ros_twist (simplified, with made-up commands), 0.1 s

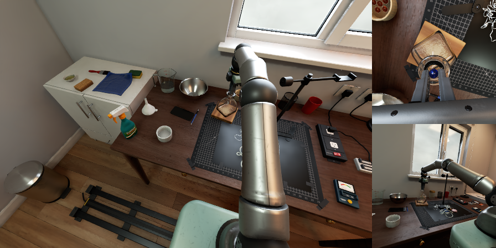R 732 134 187, 0 0 -100, -92 -39 0, 14. Camera 4 173 755, 58 19 -79, 31 -95 0

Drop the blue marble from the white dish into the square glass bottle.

twist: {linear: {x: 0.000, y: 0.000, z: 0.000}, angular: {x: 0.00, y: 0.00, z: 0.00}}
gripper: {position: 0.000}
